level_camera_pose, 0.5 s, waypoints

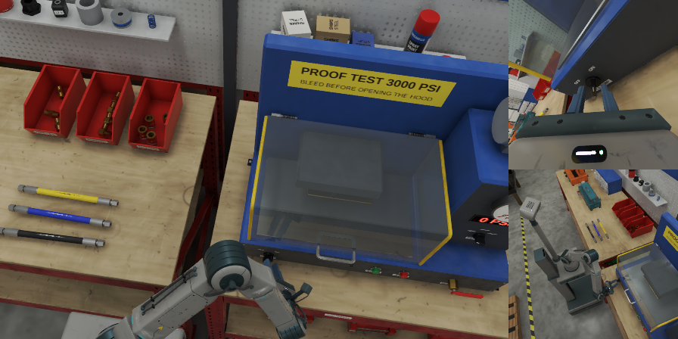R 121 1350 474, -21 33 92, 70 71 -9, 30. Camera 1418, 4 85 53, 100 -5 0
R530838369479533592570571491030

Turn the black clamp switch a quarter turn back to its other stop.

R529839373479533592570571491030
